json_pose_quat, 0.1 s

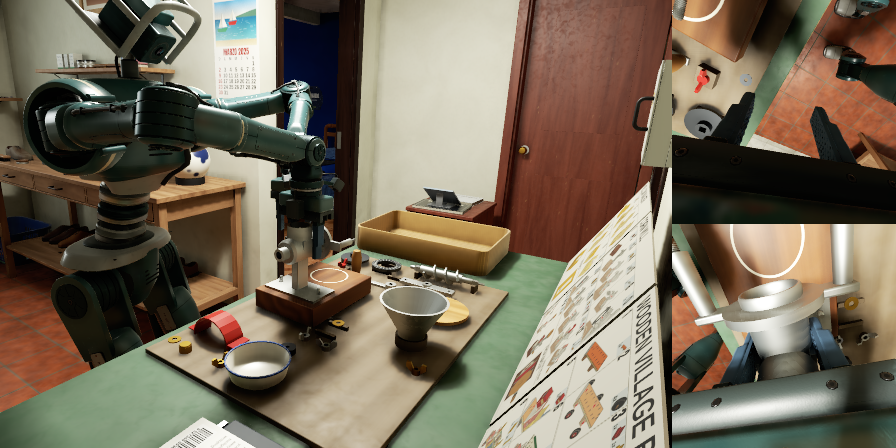R 478 -103 141, 0 -1 -100, 91 -41 0, 52. L 398 88 134, 0 0 -100, -99 11 0, 62. Base. Camera 707 -976 450, -18 95 -27, 98 19 3
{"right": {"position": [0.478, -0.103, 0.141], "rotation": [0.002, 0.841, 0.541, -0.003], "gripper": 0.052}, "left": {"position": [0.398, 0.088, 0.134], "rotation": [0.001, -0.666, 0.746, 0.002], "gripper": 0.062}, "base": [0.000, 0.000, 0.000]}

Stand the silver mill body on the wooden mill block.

{"right": {"position": [0.478, -0.103, 0.140], "gripper": 0.070}, "left": {"rotation": [0.001, -0.667, 0.745, 0.002], "gripper": 0.063}}
